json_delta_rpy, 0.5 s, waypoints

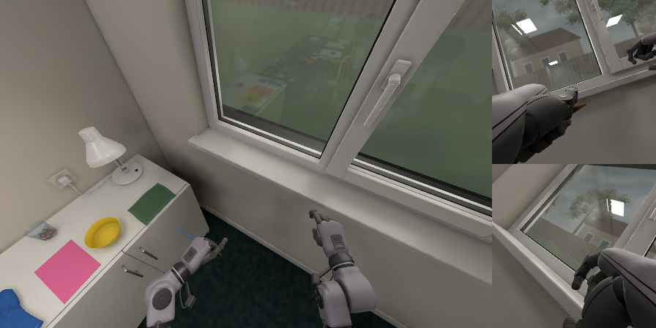R 459 -271 302, 70 0 -71, 71 0 70, 22, tips 15 21 108, 23 72 110, 5 43 74, -11 40 66, -27 38 59. L 433 60 226, 33 -64 -70, -68 35 -64, 0, tips 49 -97 84, 22 -45 52, 5 -43 50, -12 -42 46, -28 -43 48. Base. Head -6 50. Camera 237 -9 917, 64 -7 -77, -11 -99 0

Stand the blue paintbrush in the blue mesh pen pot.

{"right": {"position": {"x": -0.5, "y": 0.8, "z": -0.2}, "rotation": {"roll": 0.1, "pitch": 0.0, "yaw": 0.1}, "grip": 0.23, "thumb": {"thumb_x": 0.0, "thumb_y": -0.1, "thumb_z": 0.2}, "index": {"index_x": 0.0, "index_y": -0.7, "index_z": 0.0}, "middle": {"middle_x": 0.0, "middle_y": 0.3, "middle_z": -0.6}, "ring": {"ring_x": -0.2, "ring_y": 0.2, "ring_z": -0.4}, "little": {"little_x": -0.1, "little_y": -0.1, "little_z": -0.2}}, "left": {"position": {"x": -0.2, "y": 0.7, "z": 0.0}, "rotation": {"roll": 0.1, "pitch": 0.0, "yaw": 0.1}, "thumb": {"thumb_x": -2.3, "thumb_y": -1.1, "thumb_z": -0.4}, "index": {"index_x": 0.0, "index_y": -0.2, "index_z": -2.7}, "middle": {"middle_x": 0.0, "middle_y": -1.0, "middle_z": -0.5}, "ring": {"ring_x": 0.0, "ring_y": -1.3, "ring_z": -0.2}, "little": {"little_x": 0.0, "little_y": 0.0, "little_z": 0.5}}, "base": {"forward": -22.5, "left": 57.5, "turn_left": 17.7}, "head": {"pan": 0.1, "tilt": 0.0}}
